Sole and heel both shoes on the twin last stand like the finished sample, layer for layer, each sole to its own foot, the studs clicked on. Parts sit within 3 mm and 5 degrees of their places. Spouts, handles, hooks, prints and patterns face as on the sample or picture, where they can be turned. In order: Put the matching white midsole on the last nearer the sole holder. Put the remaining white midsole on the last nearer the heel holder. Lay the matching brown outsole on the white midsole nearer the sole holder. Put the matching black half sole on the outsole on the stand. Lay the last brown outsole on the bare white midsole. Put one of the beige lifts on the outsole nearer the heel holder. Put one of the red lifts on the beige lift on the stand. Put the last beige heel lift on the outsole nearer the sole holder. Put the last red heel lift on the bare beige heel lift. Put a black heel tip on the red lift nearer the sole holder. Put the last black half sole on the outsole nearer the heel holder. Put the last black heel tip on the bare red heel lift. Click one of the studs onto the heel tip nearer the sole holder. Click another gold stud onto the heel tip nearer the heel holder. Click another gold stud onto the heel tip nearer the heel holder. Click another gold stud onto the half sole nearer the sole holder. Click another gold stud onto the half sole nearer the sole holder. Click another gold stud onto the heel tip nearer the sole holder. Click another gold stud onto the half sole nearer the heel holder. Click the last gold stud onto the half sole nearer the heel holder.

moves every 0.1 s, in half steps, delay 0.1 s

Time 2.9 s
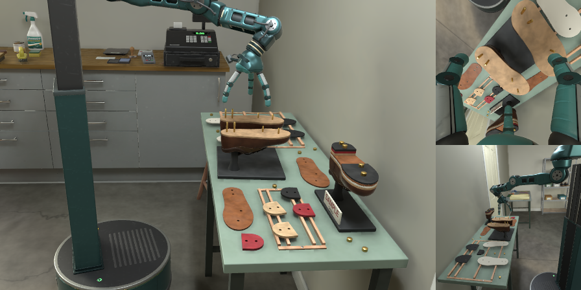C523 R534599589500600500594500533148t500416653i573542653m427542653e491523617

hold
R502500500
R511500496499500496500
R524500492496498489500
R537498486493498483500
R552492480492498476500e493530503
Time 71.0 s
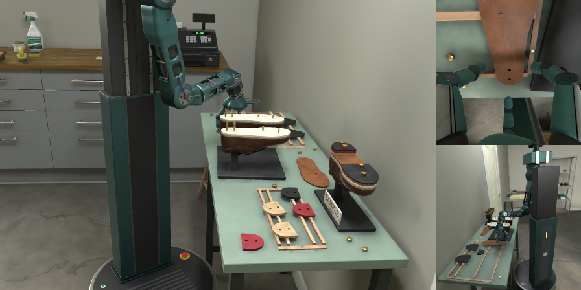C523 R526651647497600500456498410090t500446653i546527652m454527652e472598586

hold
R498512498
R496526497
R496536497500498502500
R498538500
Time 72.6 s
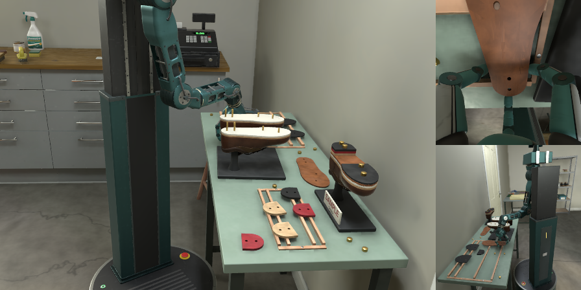C523 R525661647496600499456498410079t500452652i541524652m459524652e472598586

R500496500
R500492500m518489495
R500486500i477486494m515491496
R500480500
R500474500
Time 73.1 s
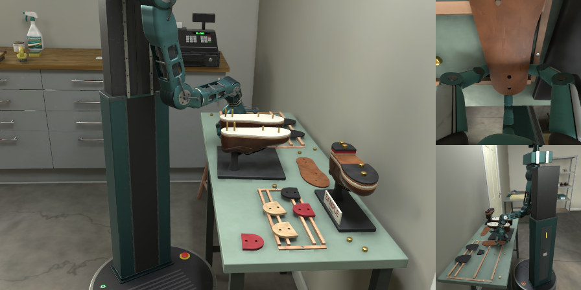C523 R525659647496600499456498410072t500455652i540523652m464521651e472598586

R500468500i478486493
R500468500i478485493
R500472500i478485493
R500480500i478485493
R500490500i478485493
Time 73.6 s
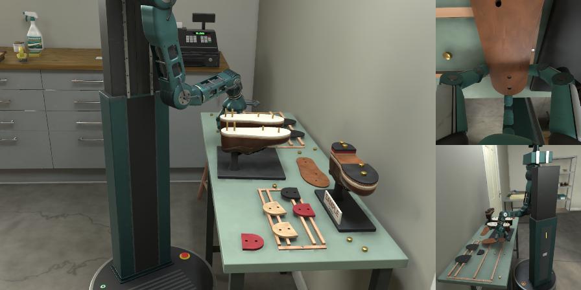C523 R525652647496600499456498410072t500455652i540523652m464521651e472598586

Ri478485493
Ri478484493
Ri479484493
R500488500i479484493
R500470500i479484493
R500442500500500498500i479483493m515492496
R500418500i479483493m515492496
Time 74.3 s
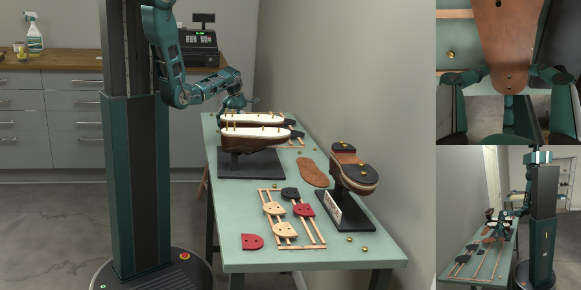C523 R525648647496600499456498410072t500455652i540523652m464521651e472598586

R498400498500500498500i479483493m515492496
R497392491500500498500i479483493m515492496
R495394481499500496500i480483493m515492496
R493398466499502494500i480482493m515492496
R491414444i480482493m515492496
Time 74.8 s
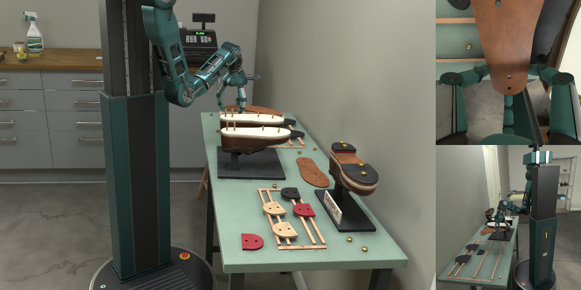C523 R524626646498600500456499410072t500455652i540523652m464521651e476597589

R487442421501504496500i479482493m515492496
R484474404499506496500i479482493m515492496
R482502400499508496500i479482493m514493496
R486516413498508498500i479481493m514493497
R490518438i479481493m514493497
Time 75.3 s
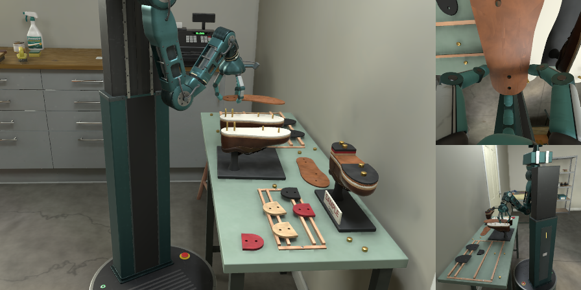C523 R521610625503600500452502412072t500455652i540523652m464521651e471599582

R494514463500502500500i479481493m514493497
R498506486500502500500i479481493m514493497
R500502498t501517496i479481493m514493497
R500500502498500500500t501517496i479481492m513493497
R500500500t501517496i479480492m513493497
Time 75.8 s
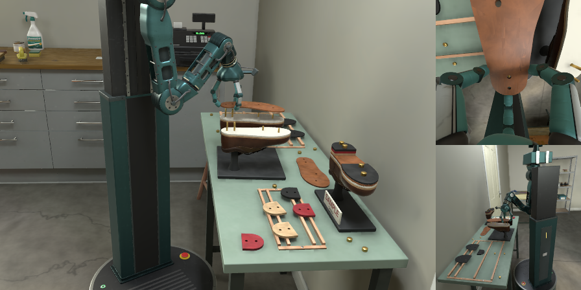C523 R520613616503600501450502414072t500455652i540523652m464521652e465600576

Rt501517496i479480493m513494497
R500504500t501517496i480481493m513494497
R502510500t501517496i480481493m513494497
R502516498t501517496i480481493m513494497
R500516498t501517496i480480493m512494497
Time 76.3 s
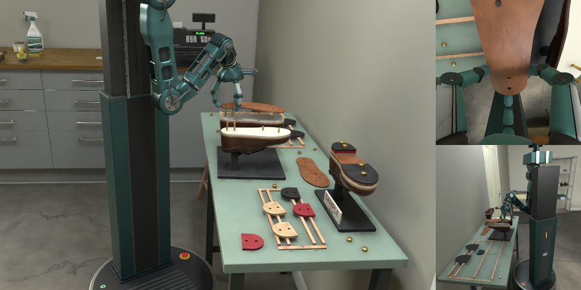C523 R520614616503600500450501413072t500455652i540523652m464521652e465600576

R498512500t501517496i480480493m512494497
Rt501517496i480480493m512494498
Rt501517496i480480493m512494498
R500500500t501517496i480480493m512494498
Rt501517496i481480493m512494497
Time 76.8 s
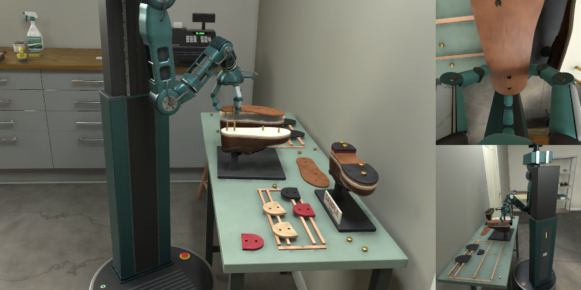C523 R520617616503600500450501413072t500455652i540523652m464521652e463600575

R500504500t501517496i481480493m512494497
R500512500t501517496i481480493m512495498
R500520500500500500500t501517496i481480493m511495498
R500524498499500504500t501517496i481479493m511495498
R502524498499500506500t501517496i481479493m511495498
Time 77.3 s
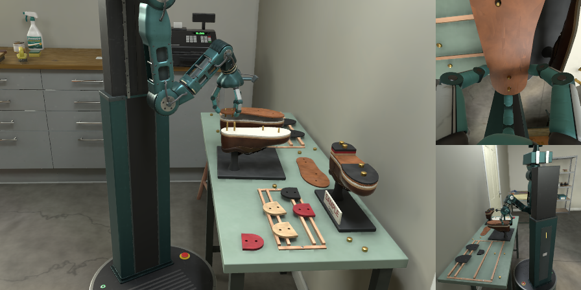C523 R520620616503600500450501413072t500455652i540523652m464521652e462600574

R502524498501500508500t501518496i480479492m511495498
R500518500501500506500t501518496i480479492m511495498
R500508500t501517496i480479492m511495497
Ri483480494m511495498
Rt501516497i483480494m511495498
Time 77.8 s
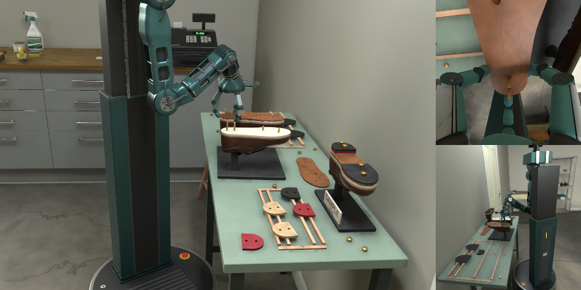C523 R520624616498600500450499413072t500455652i539523652m464521652e462600574

Rt501517496i482479493m511495498
Rt500508499i490490498m506498499
Rt500499500i499500500m501500500
Ri501500500m499500500
Rt500499500i501500500m499501500
Rt500499500i501501500m498501500
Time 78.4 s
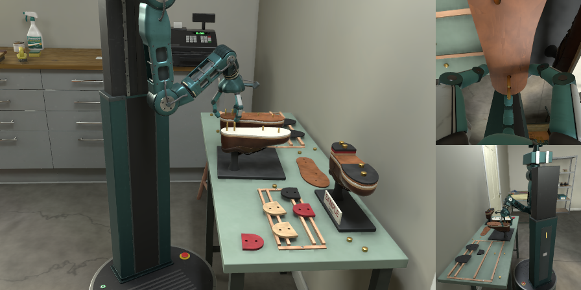C523 R520624616498600500450499413075t500453652i541524652m463521652e462600574

Rt500498500i501501500m497501500
Rt500493500i506503500m492505500
Rt500492500
Rt500496500i503502500
hold
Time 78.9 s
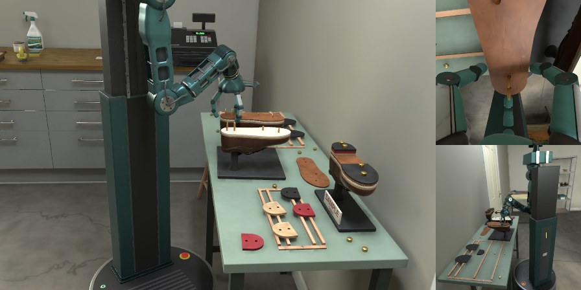C523 R520624616498600500450499413088t500447652i546527652m456525652e462600574

R500490500
R500472500500502502500
R508448501500506500500
R521428506500510498500
R540428513500516498500t500495500i504502500m495503500
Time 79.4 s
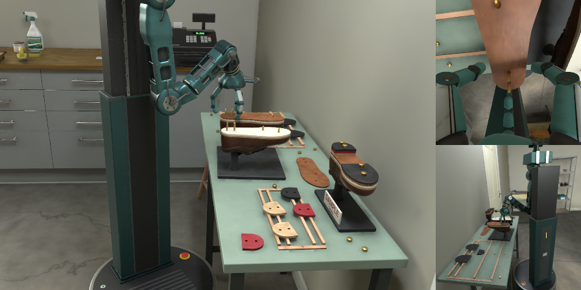C523 R520620616497600500449499414091t500446652i547527652m454526652e465600576

R564446519498522498500t500490500i509505500m490506500
R570466518498522498500
R557480514500516498500t500494500
R535488508500510498500
hold
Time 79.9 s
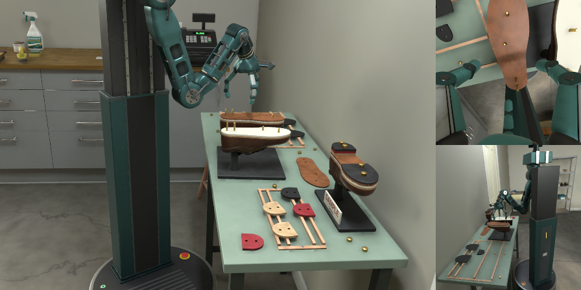C523 R535606620500600500435500424110t500436652i555532652m445532652e482596585

hold
hold
hold
B497500504
B488500517
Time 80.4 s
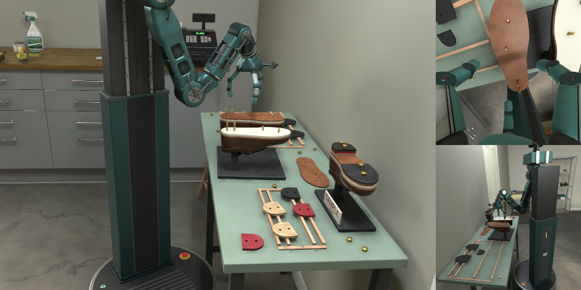C523 R536605620500600500434500425112t500436652i555532652m445532652e484595585

R500500502 B475499536
B465498553
R494498513 B460498558
B462498553
R498500500 B470499542
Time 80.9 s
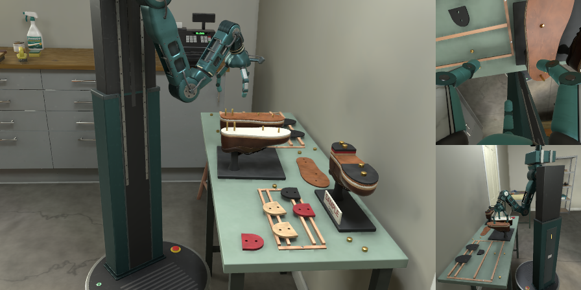C523 R523605643500600500444500417112t500436652i555532652m445532652e476595601

B484499524
R506500487 B498500511
B511500514
B522500528
B532501544
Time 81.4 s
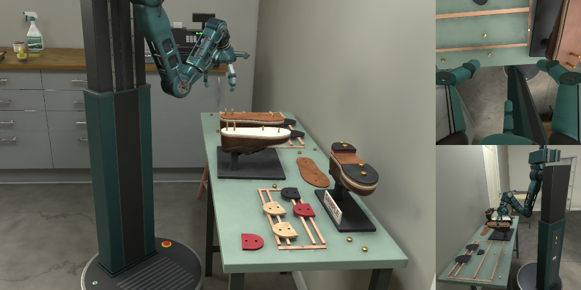C523 R514605655501600500453500412112t500436652i555532652m445532652e471595610

B540502558
R502500500 B546503567
B551503572
B553503574
B554504576
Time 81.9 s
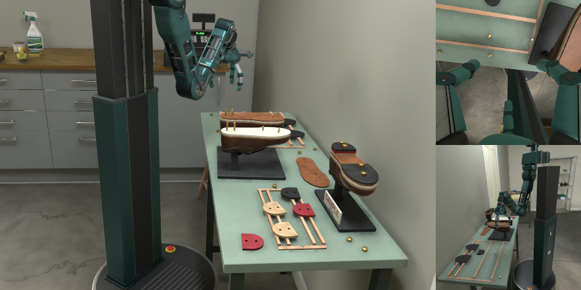C523 R518605658500600500472500404112t500436652i555532652m445532652e486595604

B552504574
B548503567
B541502557
B533502547
B524501534
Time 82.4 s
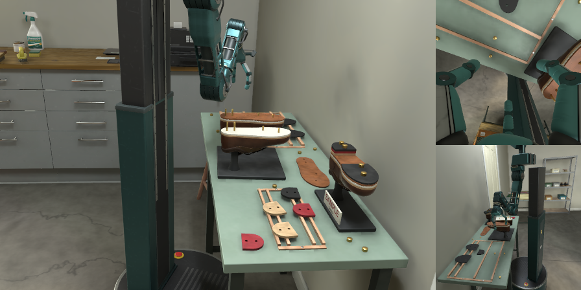C523 R524605662500600500497500400112t500436652i555532652m445532652e506595602

B514501518
R496500499
hold
hold
hold
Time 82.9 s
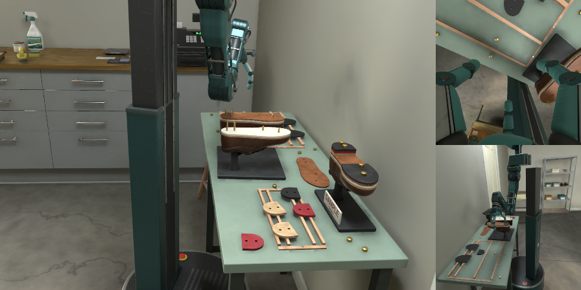C523 R525606663500600500504500400112t500436652i555532652m445532652e511595602

hold
hold
hold
hold
hold
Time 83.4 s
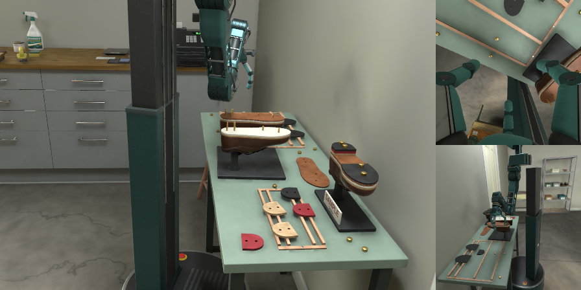C523 R525606663500600500504500400112t500436652i555532652m445532652e511595602

hold
R516512501500504500500
R534526504500508500500
R556542507500512502500
R569552510499514504500
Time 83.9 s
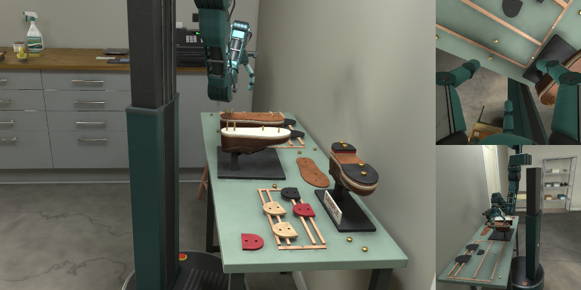C523 R528608663500600500501500400112t500436652i555532652m444532652e511596600

R580560509499516506500
R583564510501518506500
R585564510501520506500
R583564510499520506500
R583564510499520506500
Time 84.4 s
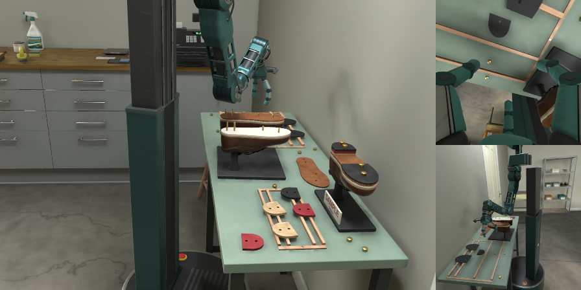C523 R548624666494600499486499401112t500436652i555532652m444532652e517595599

R583564510499520508500
R585564510499520508500
R585562510499520506500
R582562510497520504500
R575556511498518502500
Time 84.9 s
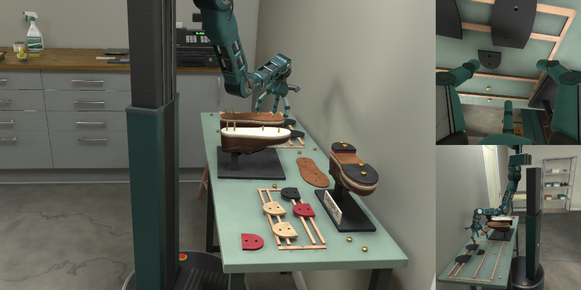C523 R570641668486599499468495405112t500436652i555532652m444532652e528590604

R559544508498516500500
R540528505500512498500
R520514503
hold
hold
